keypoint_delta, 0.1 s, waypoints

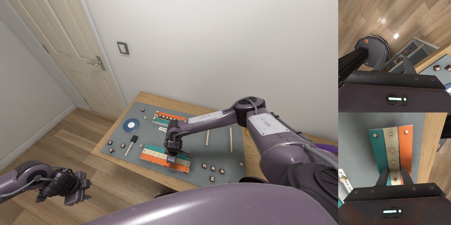R 25 718 237, 1 100 0, -29 0 -96, 37. L -383 666 70, -1 100 -1, -35 1 94, 47. Base. Head -14 50. Camera 1576, 0 77 64, 100 0 0

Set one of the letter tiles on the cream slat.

R503480499498499499497499500 L500500499500500502501500502 B500500501 E503500
